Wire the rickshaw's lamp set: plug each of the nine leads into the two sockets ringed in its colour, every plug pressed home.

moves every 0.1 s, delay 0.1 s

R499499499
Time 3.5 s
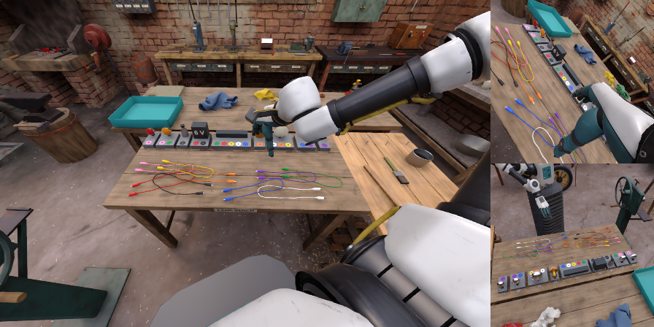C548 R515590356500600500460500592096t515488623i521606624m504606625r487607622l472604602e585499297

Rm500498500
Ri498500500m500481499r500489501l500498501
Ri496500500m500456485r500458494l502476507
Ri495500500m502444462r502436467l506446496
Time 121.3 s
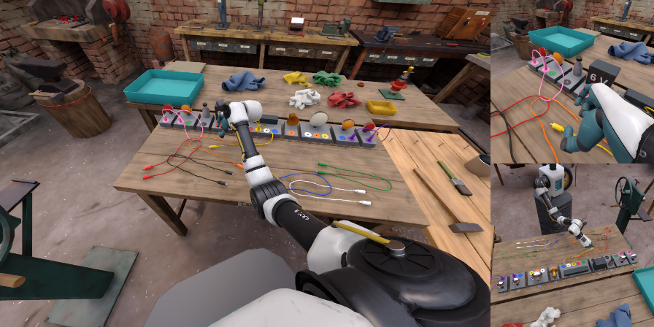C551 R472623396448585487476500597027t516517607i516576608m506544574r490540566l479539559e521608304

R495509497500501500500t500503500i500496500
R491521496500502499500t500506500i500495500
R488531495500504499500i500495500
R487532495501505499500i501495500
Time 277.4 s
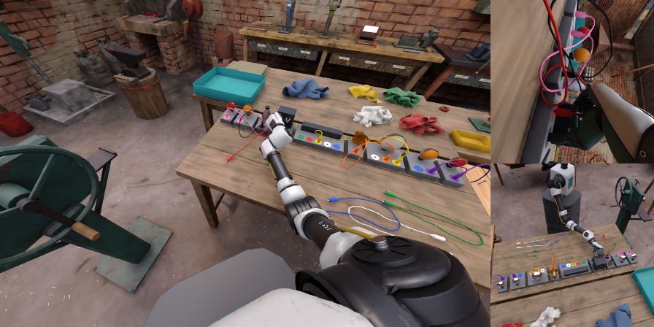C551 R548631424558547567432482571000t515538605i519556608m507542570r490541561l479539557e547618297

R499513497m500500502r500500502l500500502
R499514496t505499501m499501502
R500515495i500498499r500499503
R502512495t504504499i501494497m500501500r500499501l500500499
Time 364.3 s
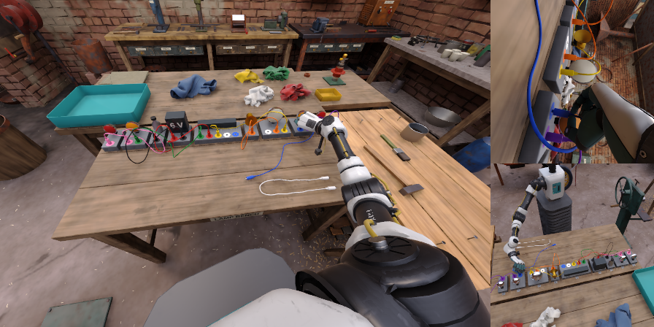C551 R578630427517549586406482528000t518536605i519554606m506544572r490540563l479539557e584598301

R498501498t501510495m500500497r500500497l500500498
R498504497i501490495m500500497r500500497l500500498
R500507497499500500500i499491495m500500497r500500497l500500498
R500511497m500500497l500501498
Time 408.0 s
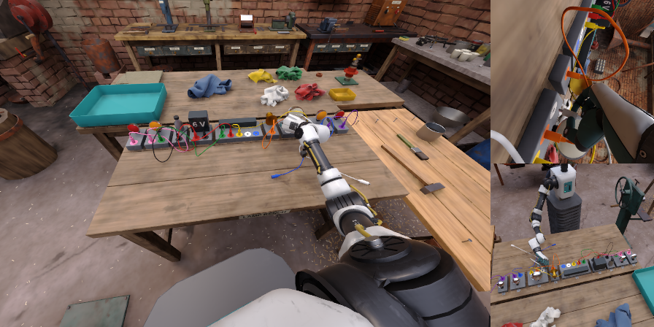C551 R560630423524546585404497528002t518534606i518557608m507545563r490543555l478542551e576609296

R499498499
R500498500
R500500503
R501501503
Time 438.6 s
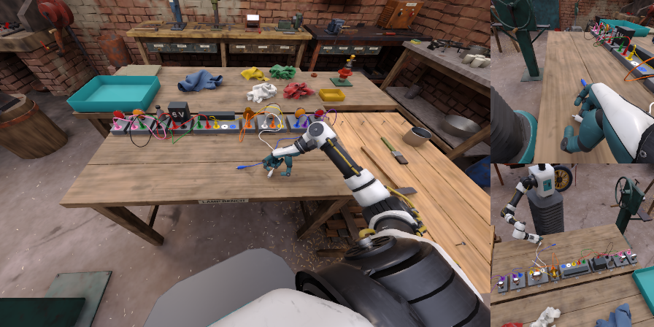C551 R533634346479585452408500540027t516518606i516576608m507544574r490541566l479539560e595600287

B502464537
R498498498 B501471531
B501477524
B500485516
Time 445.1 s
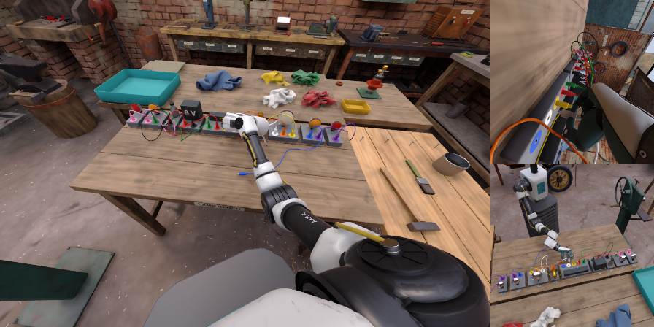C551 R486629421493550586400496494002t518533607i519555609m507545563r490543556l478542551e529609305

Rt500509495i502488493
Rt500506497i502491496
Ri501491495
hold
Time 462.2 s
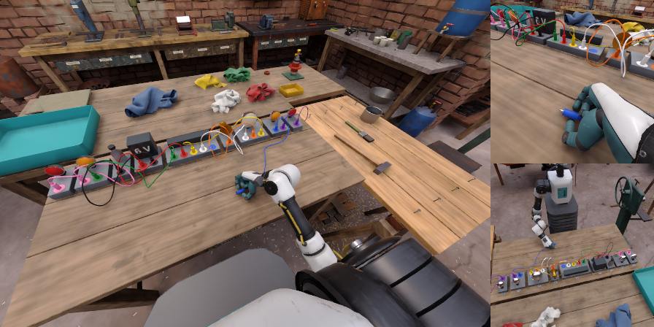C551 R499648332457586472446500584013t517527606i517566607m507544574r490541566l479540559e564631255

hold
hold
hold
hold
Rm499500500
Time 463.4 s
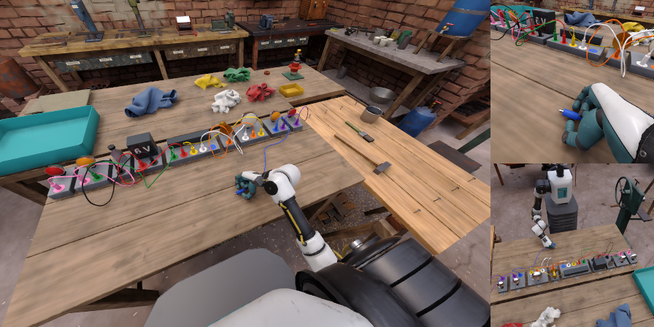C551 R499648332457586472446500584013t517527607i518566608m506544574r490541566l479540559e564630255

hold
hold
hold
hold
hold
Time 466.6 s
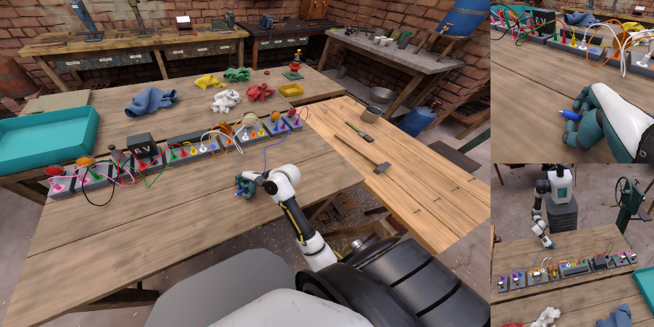C551 R499648332457586472446500584013t517527606i517566608m506543574r490541566l479540559e564631255

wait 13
Rt500500499
hold
hold
Rt500500501
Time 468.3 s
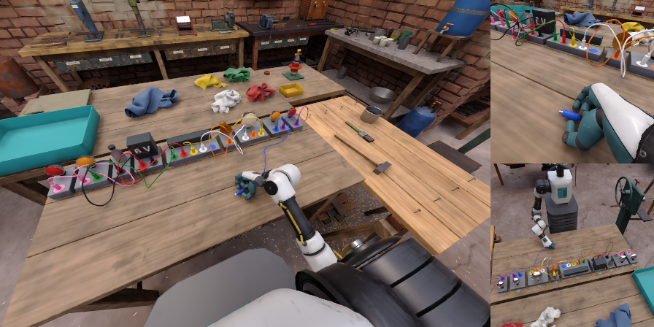C551 R499648332457586472446500584013t517527606i517566608m506543574r490541566l479540559e564630255

Rt500500501
hold
hold
R499500499500500499500t499489500i498511499
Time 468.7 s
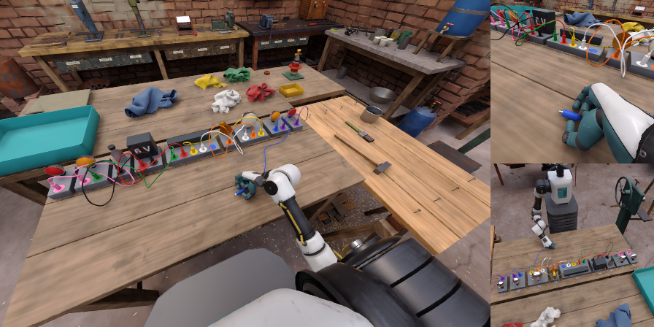C551 R499648332457586472446500584013t517527606i517566608m506543574r490541566l479540559e564630255

R499501499t498487501i498513499
Rt498486501i498513499
Rt498491499i498508499
R500497499t498494499i499503500
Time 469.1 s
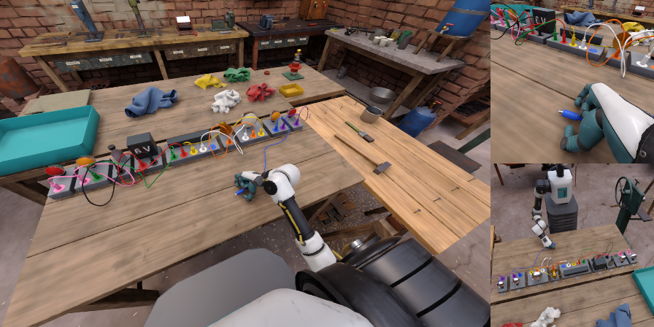C551 R499648332457586473446500584028t517517607i516578607m506543574r490541566l479540559e563631255

R502492499i500497501
R504484502
R507478504t501502499i501496501
R508475506t501504499i500498500
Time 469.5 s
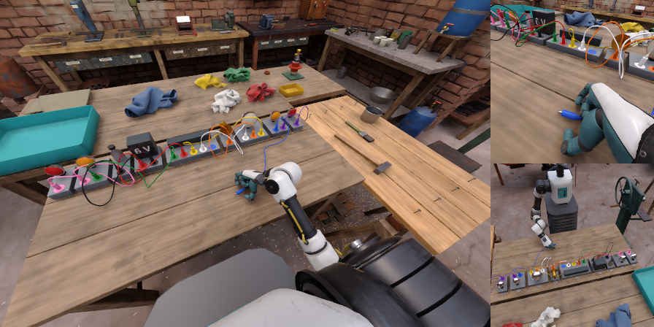C551 R500645332458586472446501584033t515513608i516578608m506543574r490541566l479540559e566630257

R509475506
R508479506
R506486504
R503492501
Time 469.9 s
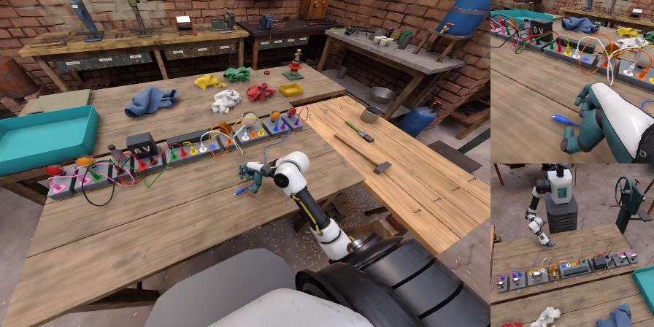C551 R504636335457586472446500584028t516517607i516577608m506543574r490541566l479540559e577624264

hold
hold
hold
R491511496t501505500i501490500
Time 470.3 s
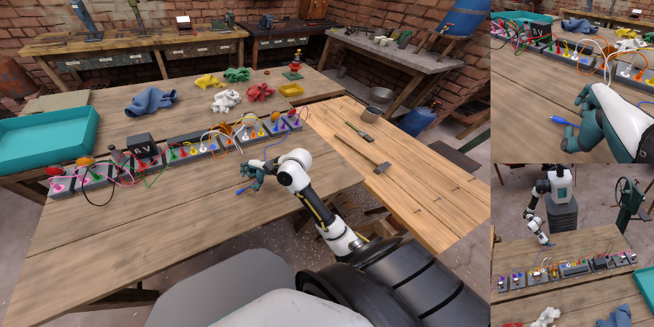C551 R505634335457586472446500584028t516517607i516577608m506543574r490541566l479540559e580622265

R485523492500499501500
R483529491i501495500
R488526493t500502500i500497500
R493519495
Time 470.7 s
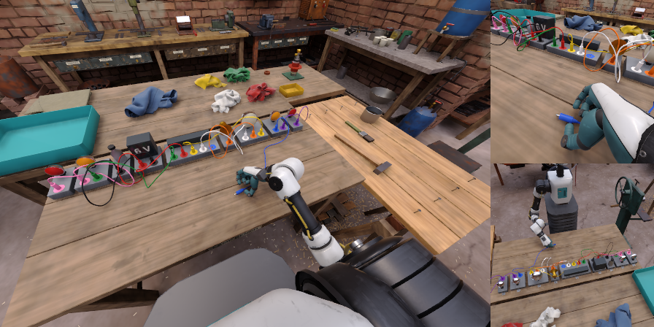C551 R500643333457586472445500584019t517522607i517569608m506543574r490541566l479540559e569628259

R496513497t500499500i500499500
R498506498t500503499i501494498m500500499r500500499
Rt501504500i500499500m501500500r500499500
Rt500505500
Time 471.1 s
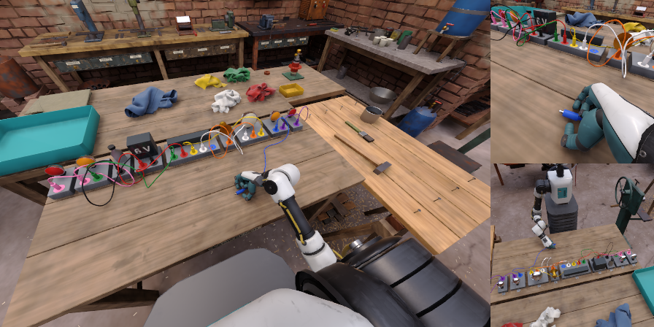C551 R498648332457586472445500584016t517523606i518565607m506543574r490541565l479540559e564631255

Rt500505499i500497499m500501500
R499500500t500508497i501492496m500500497r500500497l500500497
Rt500507498i501493497
Rt500498502i499504502m500500502r500500501l500499501
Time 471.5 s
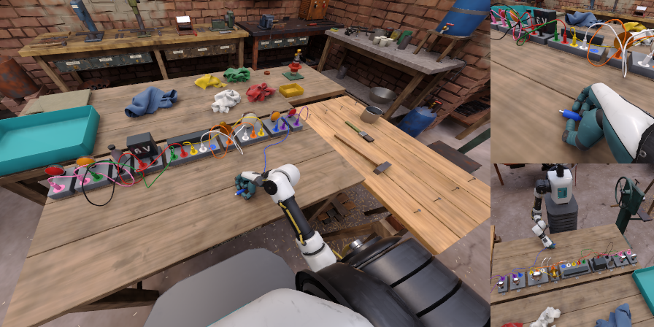C551 R498648332457586472445500584007t518530604i518560605m506544572r490540564l479540558e564631255

Rm500500503l500500502
Rt500494503i499507503l500500502
Rt499495502m499500502
Ri500503500m499500502
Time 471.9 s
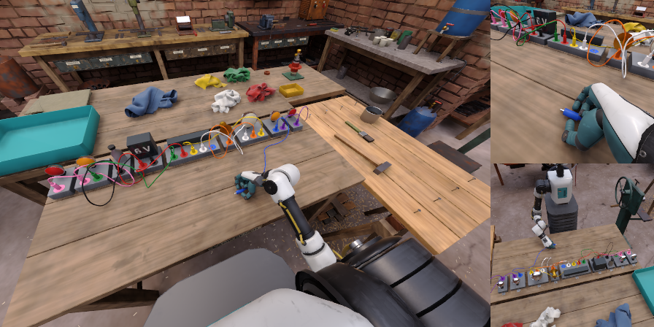C551 R498648332457586472445500584012t518528606i518565608m507543574r490540566l478539559e564631255

hold
R499500499
R499499499i500499500
R499498499
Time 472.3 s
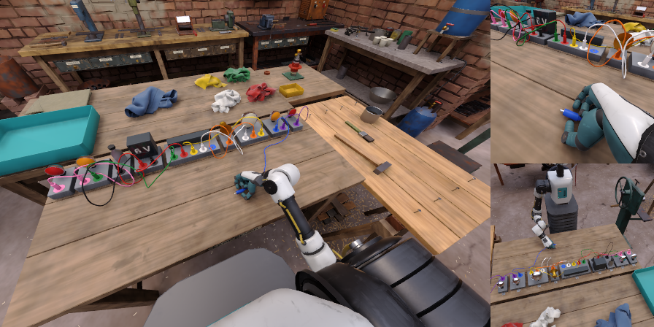C551 R498648332457586472445500584014t518526607i518568608m506543575r490540566l478539559e564631255

hold
Rt499499500m501500500
Rt499500500m501500499
Rt499501499
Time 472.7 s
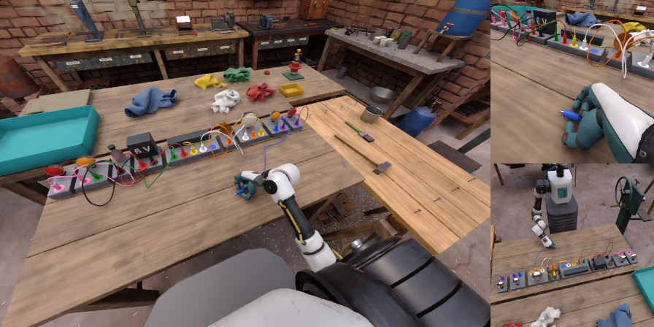C551 R498648332457586472445500584015t517525607i518567608m506543575r490540566l478539559e563631255

Rm500500499
Rt500505499i500495500
Rt501505500
Ri500495500
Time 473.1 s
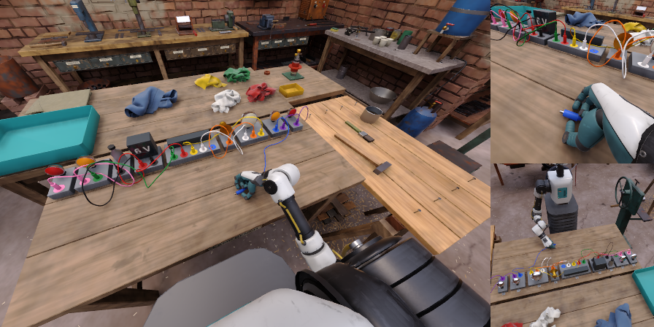C551 R498648332457586472445500584009t517529606i518563608m506543574r490540566l478539559e563631255

Ri501495500
Rt500502500i500495500
Rt500502500i501495500
Rt500503500i501495500
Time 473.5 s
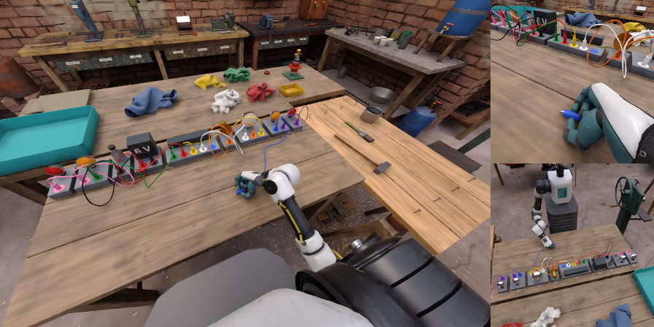C551 R498648332457586472445500584004t517532607i518559608m506543574r490540566l478539559e563631255

Rt500500499i500499499
Rt500503498i500497498m500500498r500501498l501500499
Rt501504497i501496497m500500497r500500497l501500497
Rt501505498i501495498m500500497
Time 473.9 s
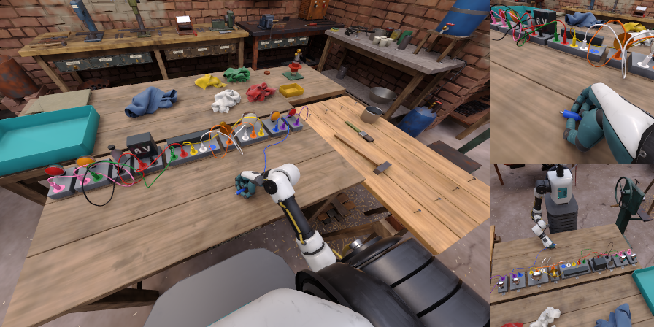C551 R498648332457586472445500584003t517532606i518557608m506543573r490540565l479539559e564631255

Rm500500497r500500497
Ri501494498m500500497r500500497l500500498
Rm500500497l500500498
Rm500500497r500500497l500501498
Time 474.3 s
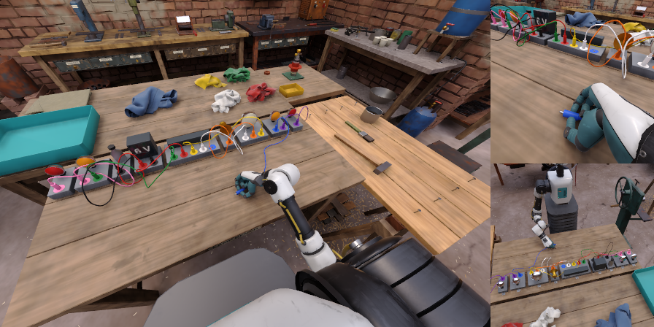C551 R498648332457586472445500584002t518533606i519557608m507543568r491540561l479539555e563631255

Ri500496498
Rt500501499i500498499m500500501r500501500l501500500
Rt500499500i500501500r500500502l500499501
Rt500497500i500503500
Rt500496500i500503499
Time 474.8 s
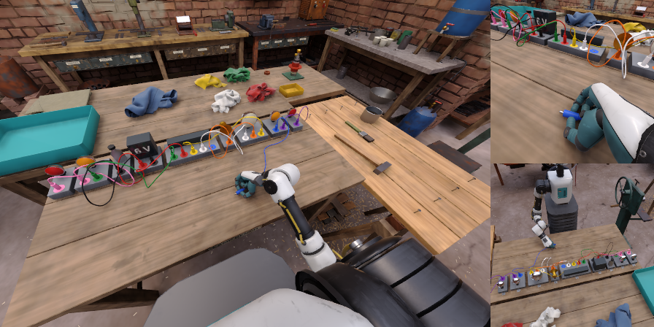C551 R498648332457586472445500584002t518533606i519558609m507543568r491540560l479540554e564631255

hold
Rt500499500i500503500m500500501r500500501l500500501
Rt500501500m500500503r500500502l500500502
R499500499m500500504r499500503
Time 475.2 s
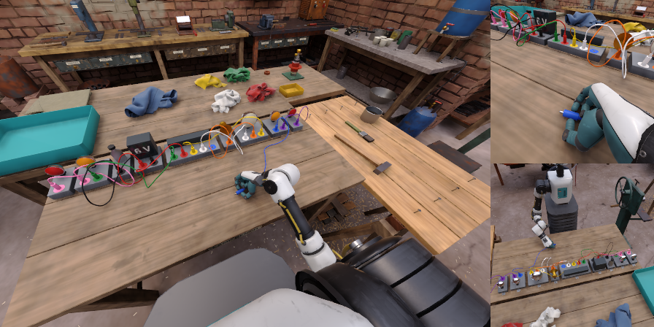C551 R498648332457586472445500584008t518530606i519561608m506543569r491540562l479539555e564631255

Rm500500504r499500503l500500502
Ri499500499r500500502
Rl500500502
hold
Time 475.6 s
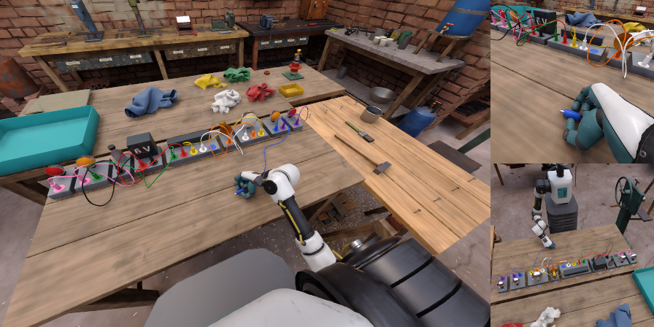C551 R498648332457586472445500584007t518531606i518563608m507543573r490540565l478539558e563631255

Rt500505500i501495500m500500502r500501501
Rm500500501l501500501
hold
Rt500499500i500500499
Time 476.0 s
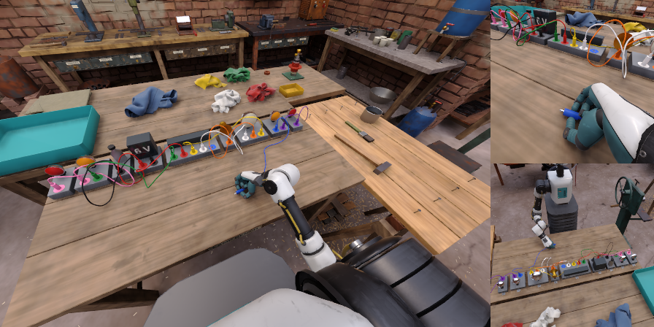C551 R498648332457586472445500584003t518533606i518560608m507543574r490540566l478539559e563631255

Rt500501498i500498498m500500499r500500499l500500499
Rt500503498i500496498m500500497r500500497l500500497
Rm500500497
Rt500504499m500500497r500500497l501500497
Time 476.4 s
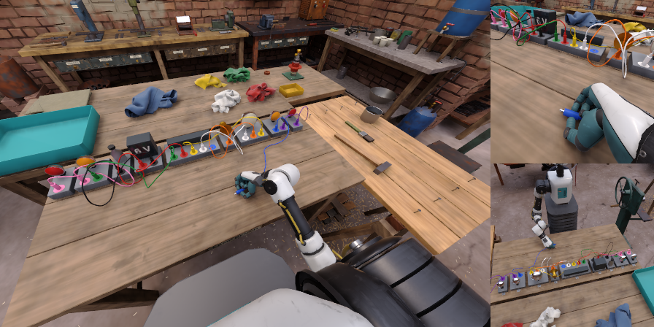C551 R498648332457586472445500584003t518533606i518559607m507543572r490540565l479539559e563631255

Ri501496499m500500497r500500497l501501498
Rm500500497l501501498
Rt501505498m500500497r500500497l500500498
Rt501506498i501495498m500500497l500500498
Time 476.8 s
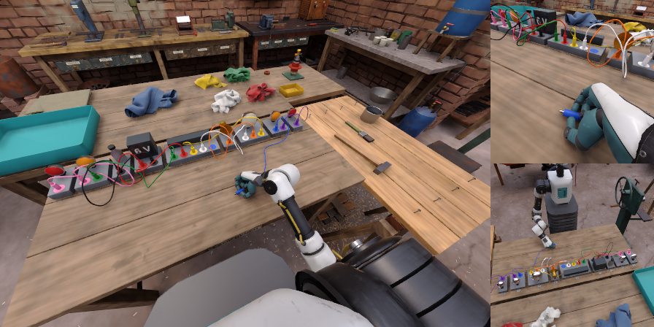C551 R498648332457586472445500584002t518534606i519558608m507543568r491540561l479540555e563631255

R499492501t501510495i501491495m500500497r500500497l500500498
R497485504501499500500t501512494i502488494l500501498
R493478510507495500500m500501498r499501498
R489476517513491499500t501512494i502488494l500501499
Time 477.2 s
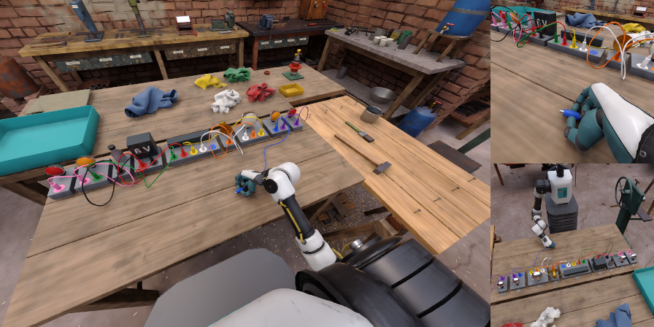C551 R498646333457586472445500583001t518535606i518558608m507543565r491540558l479540553e563631257

R486477522519486498500t501509496i500491496m500501498r499501499l500501499
R483480526523483497500t501505498i500495498r500501499
R483484527526481497500t501506497i501494497m500501499l500501499
R483487526527481497500t501508497i501493496r500501499
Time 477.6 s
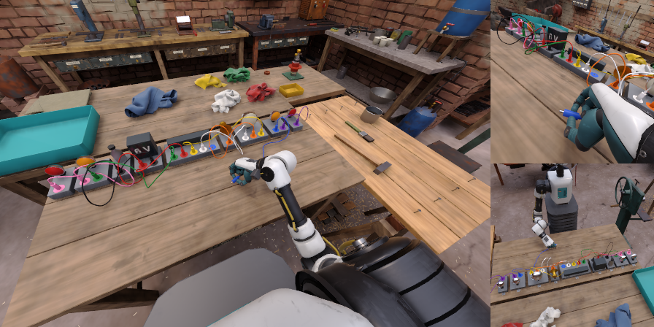C551 R493637342463592487431482570002t518534606i518558608m507545563r490541557l478541551e556631265

R485488525527480497500t501509496i502492495r500501499
R486489524528480497500t501510495i502490494
R487491523528480498500t501512494
R487493522528480498500t501513493i502489493r500501500
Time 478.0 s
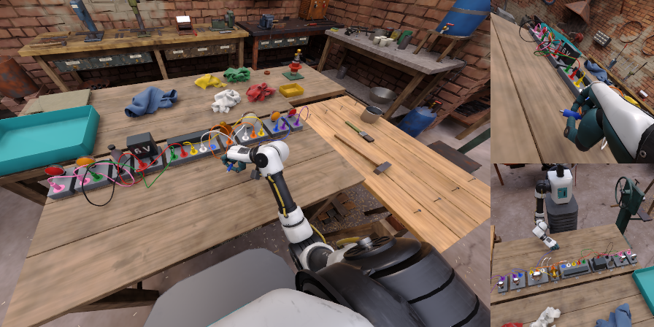C551 R487633354467593513414464537002t518534606i519558608m507545562r490542556l478542551e549630273

R487494523528480497500
R487495524528480497500t502512494
R487495524528480497500
R488496525528480497500
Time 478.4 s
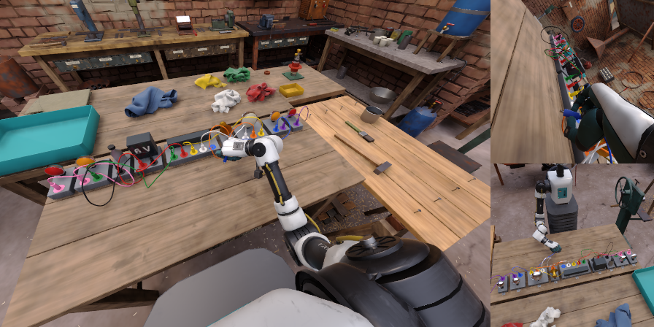C551 R481630366461583541408462490002t518535606i518557608m507545562r490543556l478542551e546626283

R487497526528480497500
R487498528528480497500
R484498528526481498500t501509496i502492496
R483499527524483498500t501505498i501495498
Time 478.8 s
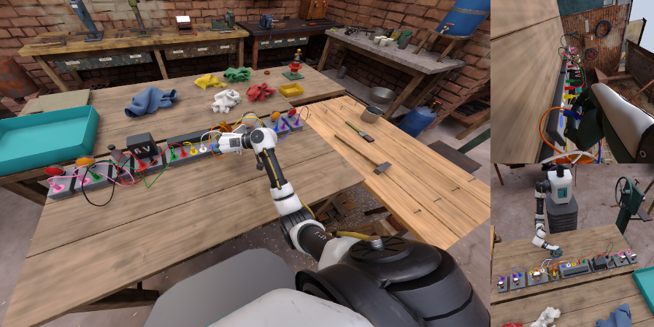C551 R475629378450564558415477452002t518535606i518557608m507545562r490543556l478542551e541620293

R481501522520486498500t501506497i501494497
R480503516516489498500t500505498i500494497
R481503510511493498500
R483503506506496499500t500506497i501494497
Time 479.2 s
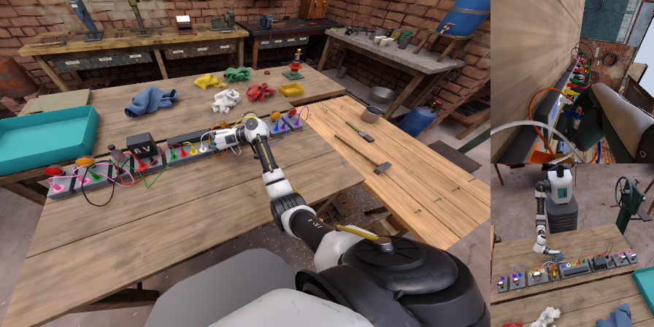C551 R468630387440551562425492434002t518534606i518558608m507545562r490543556l478542551e535616299

R490501503503498500500
R495499500501499500500
hold
hold
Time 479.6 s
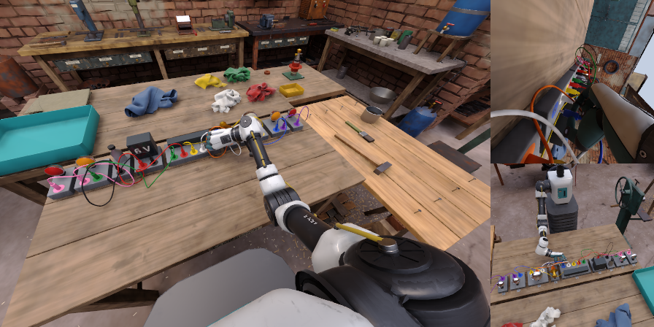C551 R463631389438548562428496431002t518534606i518558608m507545562r490543556l478542551e531613301

hold
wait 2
R501498498
hold
hold
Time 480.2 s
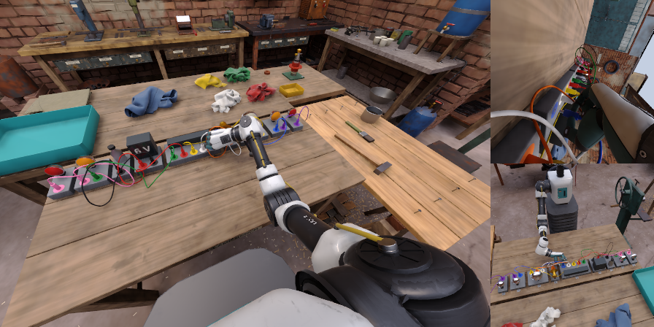C551 R463631388438548562428496431002t518534606i518558608m507545562r490543556l478542551e531614301

R499498499
hold
R498499499
R498501500502500500500
R497502501
R498503500
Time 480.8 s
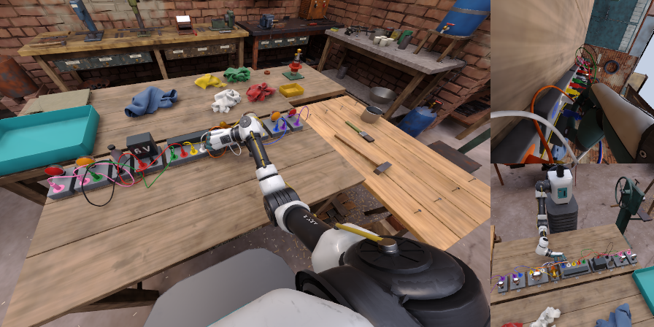C551 R463631389438547563428497431002t518534606i518558608m507545562r490543556l478542551e531613301

R499502499
R500503498
R500504499
R500505499
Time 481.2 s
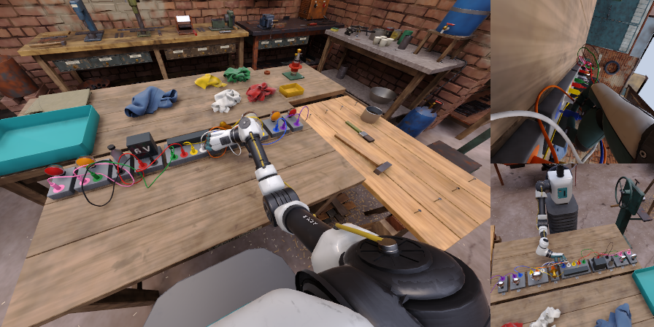C551 R463633389438547563428497431002t518534606i518558608m507545562r490543556l478542551e531613301

R500504499
Rt501508497i502493496
R500502499500501500500t501509496i502491495
Rt502510496i502490495
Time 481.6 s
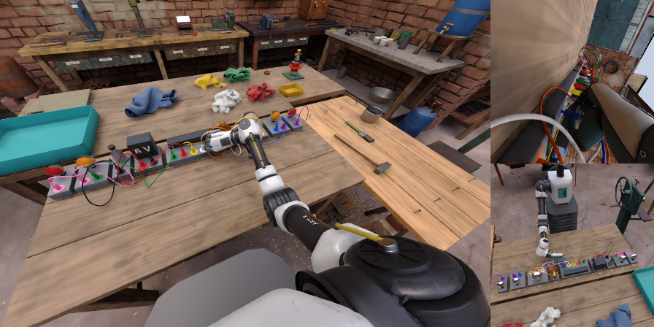C551 R462634389438547563428497431002t517534606i518558608m507545562r490543556l478542551e530613301

Rt502511495i502489494
Rt502512494i502488493
R501503499t502517491i502484490
R502505499t503518490i502482489
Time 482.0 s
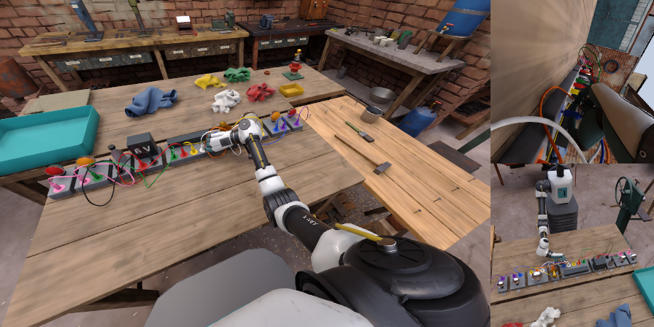C551 R462634389438546564427497431001t517535606i521558608m507545562r490543556l478542551e531614301

R502507500
R501509501
R500510500
R500511497
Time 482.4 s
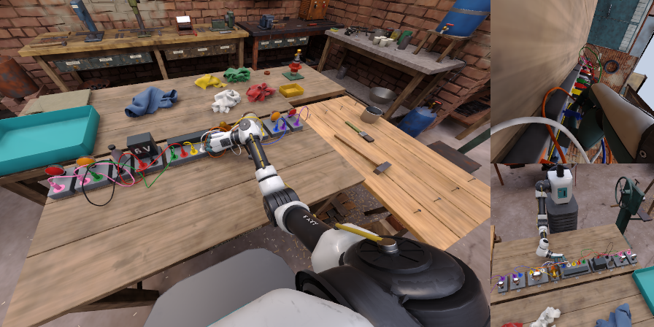C551 R462635390438546564427497431001t516536606i518558608m507545562r490543556l478542551e530614302

R502512496
R504513497
R505510499
R505511500
